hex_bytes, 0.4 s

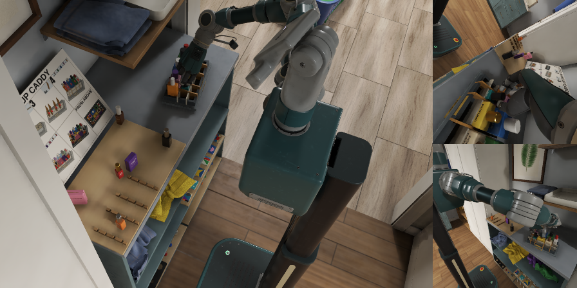R -31 1221 1057, -36 93 9, -24 0 -97, 23, tips 15 27 124, 24 64 125, 6 65 126, -10 43 56, -22 42 51. Base. Camera 1321, 5 84 54, 100 -6 0

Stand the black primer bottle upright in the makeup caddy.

7AA81B72881A804851B9480080080080081A7F78008147F48027DD85380D7DF83F800800800
